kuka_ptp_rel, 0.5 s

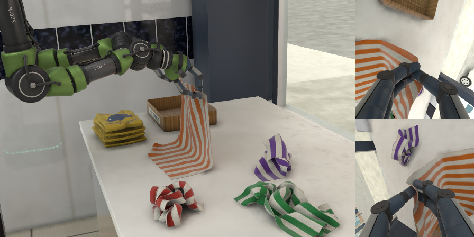R joints -15 -2 102 -35 -30 -143, 626 -130 271, 59 0 -81, -81 6 -59, 0, tips 0 -5 146, 12 5 148, -12 5 147. L joints -15 -2 103 -37 -30 -140, 623 132 271, 59 1 -81, 81 8 58, 0, tips 0 2 144, 12 1 146, -12 -4 148. Torso joints 841. Base. Camera 143 -1486 644, 28 91 -30, 95 -30 -5

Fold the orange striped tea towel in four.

R: PTP_REL {A1 1.70, A2 7.60, A3 -12.78, A4 4.78, A5 0.17, A6 -3.30}
L: PTP_REL {A1 1.91, A2 7.49, A3 -12.58, A4 5.01, A5 0.37, A6 -3.43}
